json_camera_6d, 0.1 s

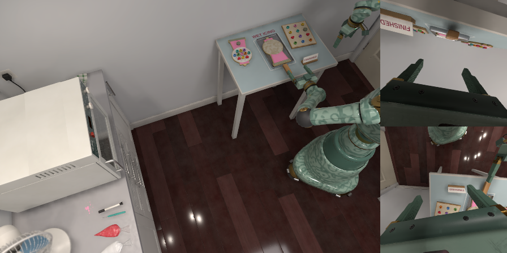R 852 -481 1469, 8 42 90, -81 55 -19, 110. L 637 -336 1569, -30 -80 53, -95 32 -6, 95. Base. Camera 1428, -8 -42 -91
{"right": {"position": [0.852, -0.481, 1.469], "rotation": [0.580, 0.719, -0.382, -0.811, 0.555, -0.188], "gripper": 0.110}, "left": {"position": [0.637, -0.336, 1.569], "rotation": [0.118, 0.517, 0.848, -0.947, 0.316, -0.060], "gripper": 0.095}, "base": [0.000, 0.000, 0.000]}

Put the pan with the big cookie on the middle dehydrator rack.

{"right": {"position": [0.852, -0.481, 1.469], "rotation": [0.580, 0.719, -0.382, -0.811, 0.554, -0.188], "gripper": 0.110}, "left": {"position": [0.627, -0.347, 1.613], "rotation": [0.119, 0.521, 0.845, -0.947, 0.316, -0.061], "gripper": 0.070}, "base": [0.000, 0.000, 0.000]}
